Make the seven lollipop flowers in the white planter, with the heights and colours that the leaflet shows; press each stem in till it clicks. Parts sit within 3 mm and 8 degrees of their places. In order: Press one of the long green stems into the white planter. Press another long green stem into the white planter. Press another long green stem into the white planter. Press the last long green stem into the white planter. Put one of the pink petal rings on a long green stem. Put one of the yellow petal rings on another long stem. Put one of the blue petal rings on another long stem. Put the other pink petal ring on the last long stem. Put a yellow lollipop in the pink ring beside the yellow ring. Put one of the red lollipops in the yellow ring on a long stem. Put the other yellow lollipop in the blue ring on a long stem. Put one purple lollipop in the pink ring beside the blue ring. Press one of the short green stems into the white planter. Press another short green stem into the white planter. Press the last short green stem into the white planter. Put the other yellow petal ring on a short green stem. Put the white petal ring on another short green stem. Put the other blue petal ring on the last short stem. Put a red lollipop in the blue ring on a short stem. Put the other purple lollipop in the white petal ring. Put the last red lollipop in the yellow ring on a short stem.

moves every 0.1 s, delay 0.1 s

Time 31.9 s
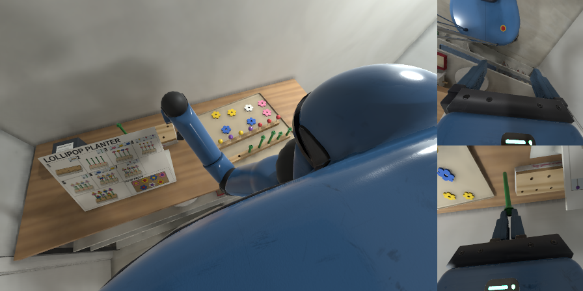C560 R450642367476586545413501451010e509644299 L441690224500600500418500443094e486624159

R439496515501474501500
R440498515501474502500
R441502514500474502500
R442506515500475502500
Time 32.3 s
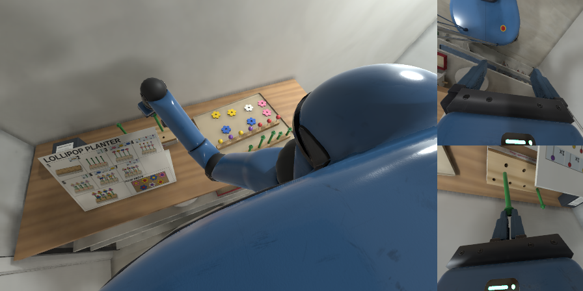C560 R423641374459585533438500421010e497635310 L441690224500600500418500443094e486624159

R443510514500476501500
R449514512501478501500
R458517510501482502500
R469519508500487501500
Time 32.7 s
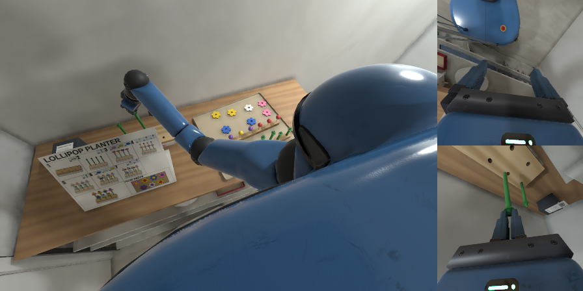C560 R403646378451585519464501407010e489625316 L441690224500600500418500443094e486624159

R482518505500492501500
R492515503500496501500
R498512502
R500508501
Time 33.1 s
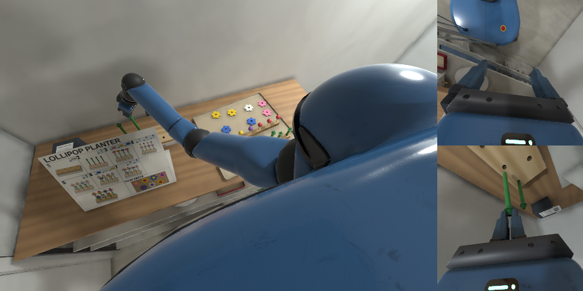C560 R395653380448584514475500403010e485619320 L441690224500600500418500443094e486624159

R501506500
R501504500
hold
hold
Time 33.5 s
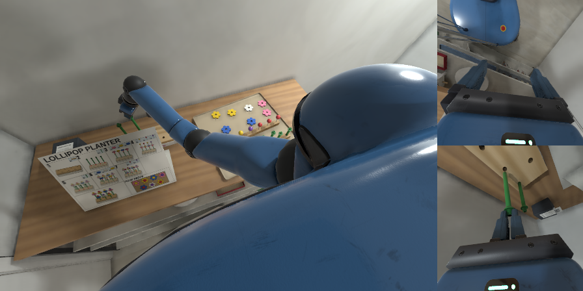C560 R395656380448584514474500403010e485620320 L441690224500600500418500443094e486624159

hold
hold
R500500500
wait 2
R501505499
R501510497
R501510498
